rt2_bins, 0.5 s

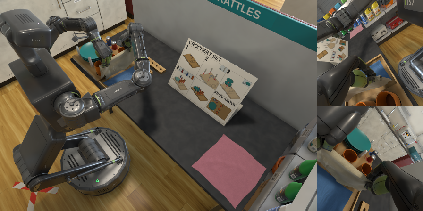R 515 112 940, 14 1 -99, -8 100 0, 0, tips 14 35 125, 25 50 126, 6 49 126, -10 43 56, -22 41 51. L 330 92 938, -7 0 -100, -9 100 0, 0, tips 14 -38 126, 25 -48 125, 7 -51 126, -10 -43 56, -22 -42 51. Base. Camera 18 -760 1753, 37 44 -82, 76 -65 0

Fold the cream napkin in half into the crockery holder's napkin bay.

0 129 126 116 133 132 132 255 128 128 128 128 128 128 128 128 128 128 128 128 128 128 128 128 125 117 135 130 131 255 128 128 128 128 128 128 128 128 128 128 128 128 128 128 128 128 128 128
